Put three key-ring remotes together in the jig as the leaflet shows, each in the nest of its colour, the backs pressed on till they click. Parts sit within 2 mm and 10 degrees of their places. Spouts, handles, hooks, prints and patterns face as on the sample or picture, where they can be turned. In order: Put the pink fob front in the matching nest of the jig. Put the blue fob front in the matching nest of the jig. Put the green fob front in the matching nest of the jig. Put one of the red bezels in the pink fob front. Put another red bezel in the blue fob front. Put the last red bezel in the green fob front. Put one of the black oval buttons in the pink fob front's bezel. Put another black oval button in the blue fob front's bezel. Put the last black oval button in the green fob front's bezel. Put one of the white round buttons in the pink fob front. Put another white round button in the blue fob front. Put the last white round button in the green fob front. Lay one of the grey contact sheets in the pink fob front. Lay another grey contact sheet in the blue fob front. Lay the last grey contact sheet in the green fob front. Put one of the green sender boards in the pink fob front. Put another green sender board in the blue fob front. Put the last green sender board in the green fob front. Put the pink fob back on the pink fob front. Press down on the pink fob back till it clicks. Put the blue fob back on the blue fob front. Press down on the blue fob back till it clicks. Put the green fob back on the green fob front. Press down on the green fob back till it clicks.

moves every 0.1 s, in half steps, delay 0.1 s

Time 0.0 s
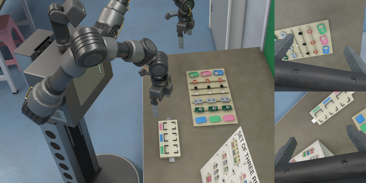C543 R495771505500600500542500591110e442671476 L529781627500600500542500591110e485693666

hold
R500496500 L500496500
R500486500e500486500 L500486500e500486500
R500470500e500470500 L500470500e500470500
R498456500e500456500 L498454500e500456500
R498446500e496450499 L498444500e498450500
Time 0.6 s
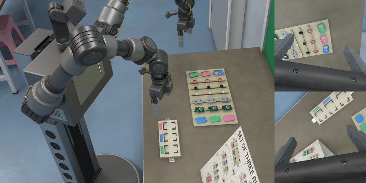C543 R495769505500600500542500591110e442668476 L529779627500600500542500591110e484690666

R498442500e494448501 L498442500e496448499
R500446500e496452501 L500448500e498450500
R500454500e500454500 L500454500e500454500
R500456500e502456499 L500456500e502454500
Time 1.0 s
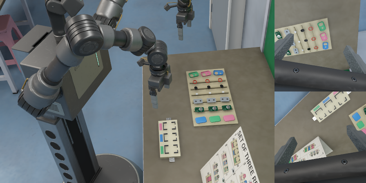C543 R495758505500600500542500591110e441658476 L529768627500600500542500591110e484680666

R500456500e500454500 L500454500e500454500
R500456500e500454500 L500456500e500456500
R499458498e500456500 L500456500e502456500
R499456498e500456500 L498456500e502456500
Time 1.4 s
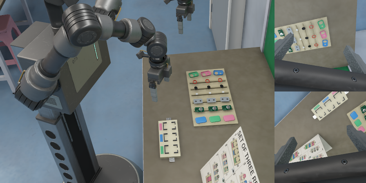C543 R495749505500600500542500591110e441649476 L529759627500600500542500591110e484671666

R500456500e500456500 L500456498e500454500
R500462500e504460499 L500464498e504460501
R500478500e506470499 L500478500e506472501
hold
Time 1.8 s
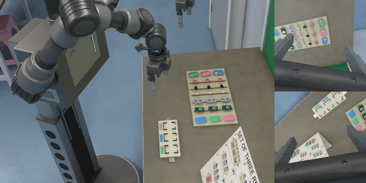C543 R495740505500600500542500591110e441641476 L529750627500600500542500591110e484662665

hold
hold
hold
hold
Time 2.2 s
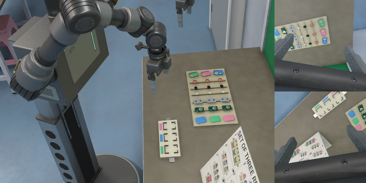C543 R495740505500600500542500591110e442639476 L529750627500600500542500591110e485661666

B500500499
B504500490
R500498500 B510500475
L503500495 B516499462
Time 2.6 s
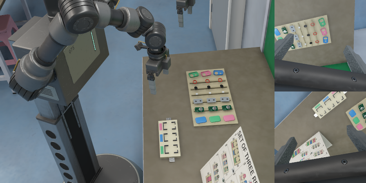C543 R494739503500600500544500590110e442639475 L531749624500600499544500590110e486661665

B516499461
R504504491 B511500474
hold
L488496513
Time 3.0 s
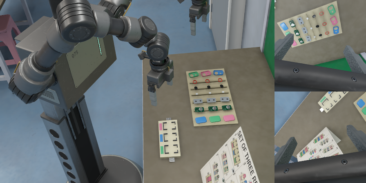C543 R496741488499600501552500586110e439639468 L544750606499600501552500585110e502661652

L488496517
hold
R505502495
R508504489
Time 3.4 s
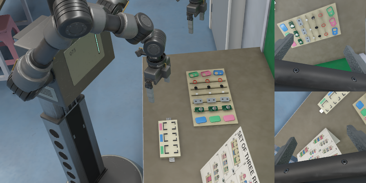C543 R494739492500600500551500586110e439639468 L541749610500600499551501586110e502661652

hold
hold
hold
hold
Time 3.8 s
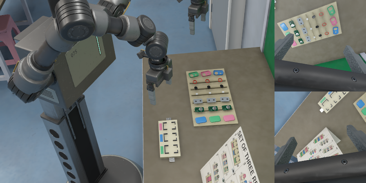C543 R495740490500600500551500586110e439639468 L542749608500600500552500586110e502661652

hold
L498502498500502500500
L493504505500506500500
L484510526500514500500e485508520
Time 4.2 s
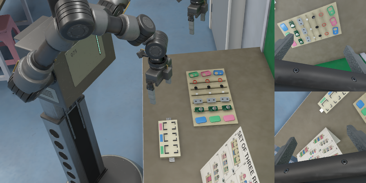C543 R495740490500600500551500586110e439639468 L542750608500600500552500585110e502661652

L475516549500522500500e470502530
L465524570500530500500e458514547
L460528577500536500500e448526560
L455534583500542500500e441518553
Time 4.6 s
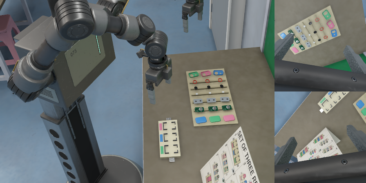C543 R495739491500600500551500586110e439639468 L537753619500600499566501576110e497663658

L455534583502542500500e438508544
L453534583502540500500e436504540
L451538582502540500500e437506536
L449540582502542500500
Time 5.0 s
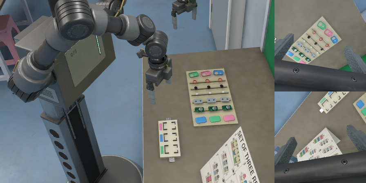C543 R495739491500600500551500586110e439639468 L528760635500600499584500554110e485666668

L451542580502542500500
L450544578500542500500
L450546576500540500500
L448550572502540500500
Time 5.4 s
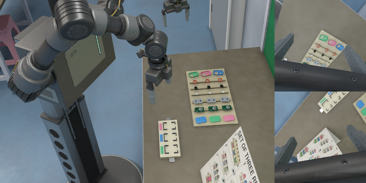C543 R495739491500600500551500586110e439639468 L518769650500600499596500528110e473667674

L447554570502542500500
L447560564502542500500
L452566556500540500500
L458576545500540500500
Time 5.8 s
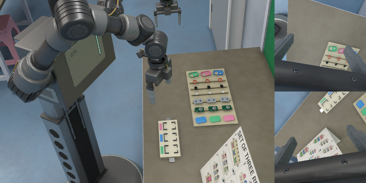C543 R495739491500600500551500586110e439639468 L508781664500600500600500500110e465668677

L466586530500542500460
L485592504502542500460
L506592483502542500460
L529584461502542500460
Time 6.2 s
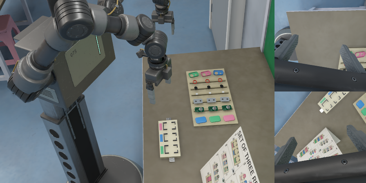C543 R495739491500600500551500586110e439639468 L503798668500600500596500472085e467676680

L545574451500542500469
L556564443500542500500
L560556441500540500500
L564548442500540500500
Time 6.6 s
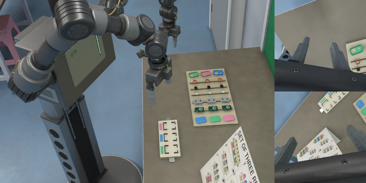C543 R495739491500600500551500586110e439639468 L512812658500600500584500445046e481690680

L568544442500540500500
L572542443500540500500
L574540441500540498500
L576538441500542498500
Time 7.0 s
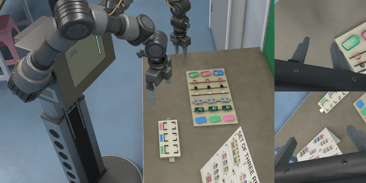C543 R495739491500600500551500586110e439639468 L526821647499600500566500425046e492705676

L578534444500542500500
L580532446502540500500
L577532448502540500500
L573528451500538498500e549552448
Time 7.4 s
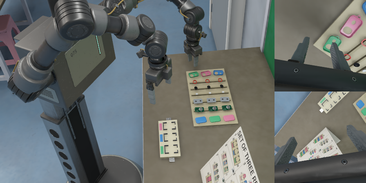C543 R495739491500600500551500586110e439639468 L541828636499600500542500409046e502721669

L566524456500534498500e543542449
L553516469500526498500
L538514475500520500500
L524508487500512500500
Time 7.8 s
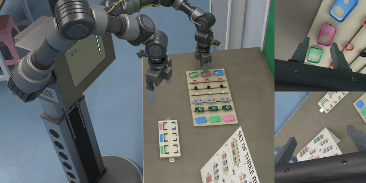C543 R495739491500600500551500586110e439639468 L553833628500600500521500402046e511730659

L513504492
hold
hold
hold
L498508500
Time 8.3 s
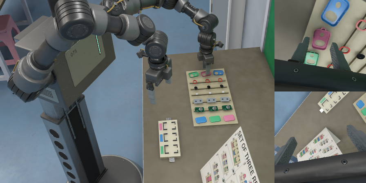C543 R495739491500600500551500586110e439639468 L556834627500600500517500402046e513732656

L498516498
L498520498
L500520500
L500516500
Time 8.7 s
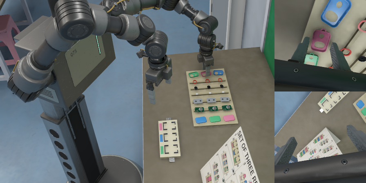C543 R495739491500600500551500586110e439639468 L556837626500600500518500402046e513734655

L498510500
hold
L500500500
hold
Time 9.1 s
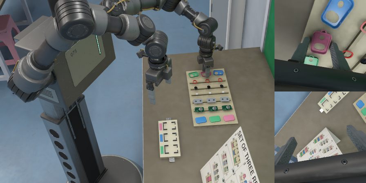C543 R495739491500600500551500586110e439639468 L556839627500600500518500402046e514735654

L500500500500500498490
hold
hold
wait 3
L500492500
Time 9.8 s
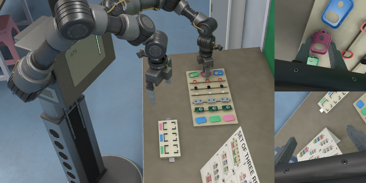C543 R495739491500600500551500586110e439639468 L556839627501600500518500402038e513735655

L498484498
L493474489
L485472476
L470474452500502502500
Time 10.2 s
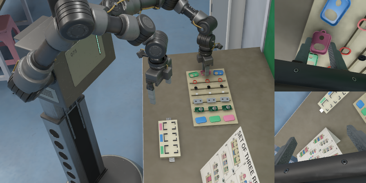C543 R495739491500600500551500586110e439639468 L555835625501600500518500402038e513733656

L457480428500504502500
L447488408500506500500
L440494399500506500500
L437498397500506500500
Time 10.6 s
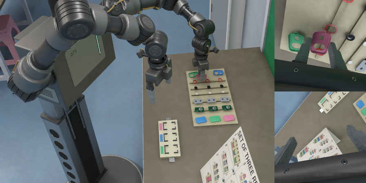C543 R495739491500600500551500586110e439639468 L546832611501600500515500401038e514733655

L435500395500506500500
L435502395500506502500
L435502395500506502500e535528432
L437500395500506500500e545512421
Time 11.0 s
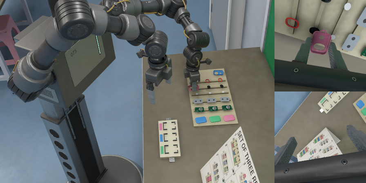C543 R495739491500600500551500586110e439639468 L534832590500600500511500401038e518740646

L437498395500506500500e550502408
L435498395500506502500e550498396
L437500397500506502500e547492385
L435500395500506500500e545486371
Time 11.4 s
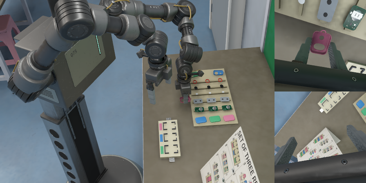C543 R495739491500600500551500586110e439639468 L521832570500600500507500400038e527742629

L437500397500506500500e538480360
L439498399500506500500e526484360
L440498401500506502500e511496370
L448500417e501496385
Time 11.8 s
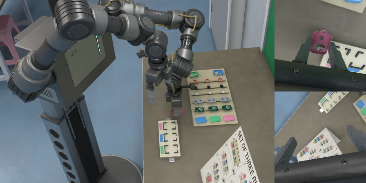C543 R495739491500600500551500586110e439639468 L509832550500600500503500400038e535739602

L456502432500504500500e496498405
L472504454e494498435
L480506471
L490508487
